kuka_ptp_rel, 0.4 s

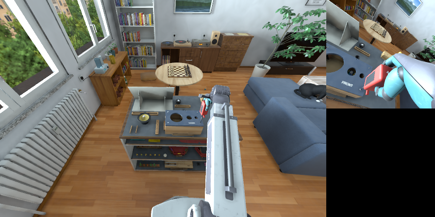R joints 12 104 45 3 -67 -2, 658 -105 317, 0 4 -100, 99 -17 -1, 36, tips 7 20 121, 24 68 123, 7 73 124, -8 29 64, -17 31 56. Torso joints 694. Base. Camera 35 173 879, 73 2 -69, 2 -100 0

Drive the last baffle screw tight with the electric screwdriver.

PTP_REL {A1 0.25, A2 0.67, A3 1.5, A4 0.95, A5 -0.39, A6 -0.92}
GRIP(21.0)
SET_thumb({thumb_x 6.3, thumb_y 1.2, thumb_z -1.1})
SET_middle({middle_x 0.2, middle_y -2.2, middle_z -1.1})
